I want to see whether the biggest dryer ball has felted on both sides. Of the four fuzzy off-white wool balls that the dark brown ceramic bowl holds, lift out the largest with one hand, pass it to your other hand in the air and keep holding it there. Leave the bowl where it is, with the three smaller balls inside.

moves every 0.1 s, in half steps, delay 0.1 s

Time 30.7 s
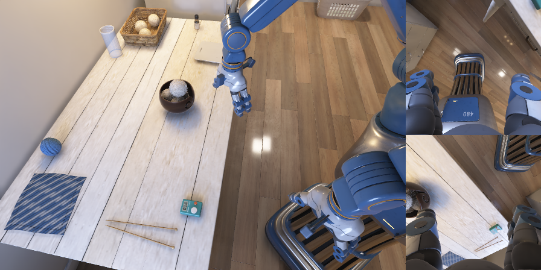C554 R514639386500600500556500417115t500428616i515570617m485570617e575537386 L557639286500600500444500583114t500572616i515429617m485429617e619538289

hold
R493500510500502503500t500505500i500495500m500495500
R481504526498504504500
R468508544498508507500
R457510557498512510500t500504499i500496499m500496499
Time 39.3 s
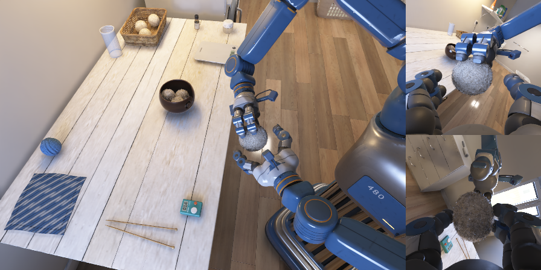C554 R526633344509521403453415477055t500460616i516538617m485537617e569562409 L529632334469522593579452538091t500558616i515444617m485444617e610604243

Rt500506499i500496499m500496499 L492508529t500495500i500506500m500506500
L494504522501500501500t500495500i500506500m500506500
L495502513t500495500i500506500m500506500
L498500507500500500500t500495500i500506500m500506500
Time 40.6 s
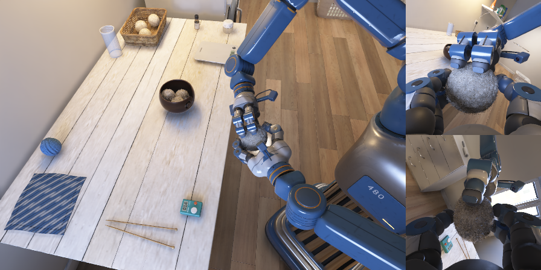C554 R526633344509521403453415477053t500461616i515537617m485537617e569562409 L528633339469522593579452538056t500541616i515462617m485462617e607606247

Lt500495500m500499500
Lt500499500i500501500m500501500
Lt500497499i500505499m500503499
Lt500497499i500506499m500505499
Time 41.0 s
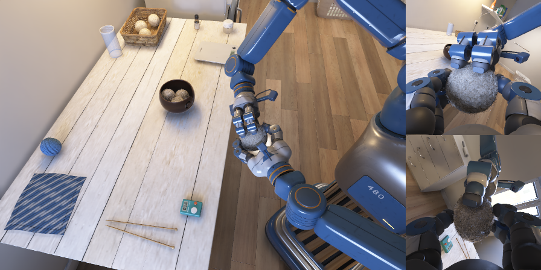C554 R526633344509521403453415477054t500461616i516537617m485537617e569562409 L528633340469522593579452538054t500539616i516462617m485463617e607606247

Lt500496499i500506499m500506499
hold
Rt500503500i500497500m499498500
Rt500501500i500499500m500499500
R500498506t500500499i499500500m501500500 Lt500495499
R500496514t500499500i500501500m500501500
R498494527t500499500i499501500m500502500
R496490551t500499500i499502500m500502500
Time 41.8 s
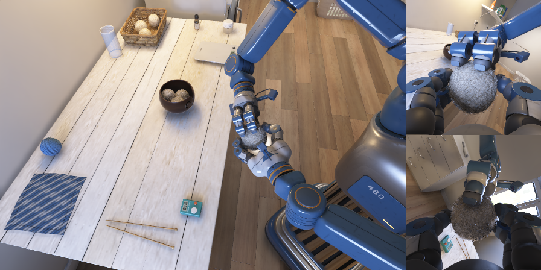C554 R526633346509521403453415477058t500458616i516539618m485538617e570561410 L528633340469521593579452538056t500541616i516462617m484462617e607606247

R494484569t500496500i500505500m500506500
R493480586t500490500i500511500m500511500 Li498505499m502505499
R492480593t500485500i500516500m500516500
R492482587t500482500i500519500m500519500
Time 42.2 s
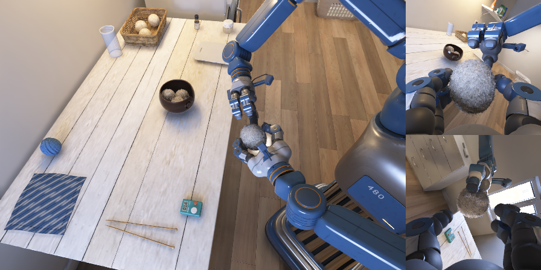C554 R525629363508522403453415477069t500453616i515545618m485544618e573561414 L528633339469521593579452538056t500540616i515462617m484462617e607606247

R495484576t500481500i500519500m500520500
R497486555t500483499i500518499m500518499
R498492532
R500496514m500507499
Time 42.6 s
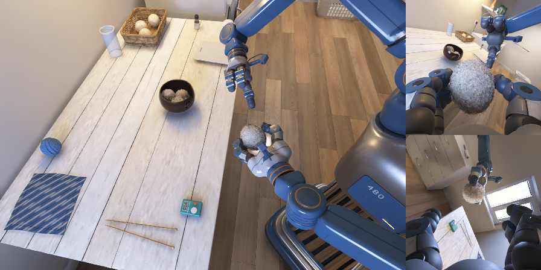C554 R523626377508522403453415477111t500432616i515566618m485566618e575563417 L528633340469522593579452538054t500539616i515462617m485463617e607606247

Rm500503500
Rt500499500
R500500500
hold
hold
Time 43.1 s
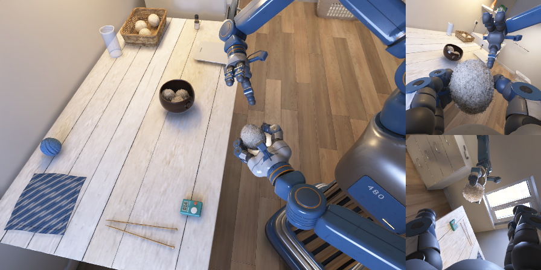C554 R523626378509521403453415477115t500428616i515571617m485571617e575563417 L528633340469521593579452538053t500539616i515463617m485463617e607606247

hold
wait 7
Li500504500m500504500
hold
hold
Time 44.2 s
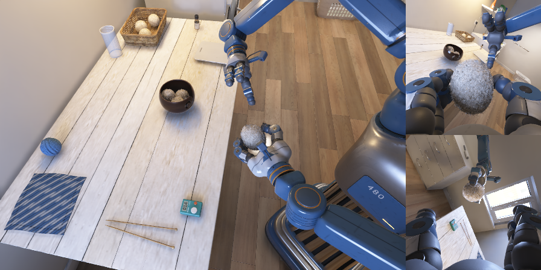C554 R523626378509521403453415477115t500428616i515571617m485571617e575563417 L528633340469521593579452538052t500538616i515463617m485464617e607606247

hold
hold
hold
hold
hold
hold
hold
hold
hold
hold
hold
Li501504499m500503499
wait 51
Lt500497500m499504499
hold
hold
Lt500495499i501504499
hold
hold
hold
hold
hold
hold
hold
hold
hold
hold
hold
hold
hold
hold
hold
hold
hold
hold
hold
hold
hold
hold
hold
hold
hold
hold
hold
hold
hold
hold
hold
Li500504499m501504499
hold
hold
hold
hold
hold
hold
hold
hold
hold
hold
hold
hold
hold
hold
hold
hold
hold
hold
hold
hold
Lm499504499
done
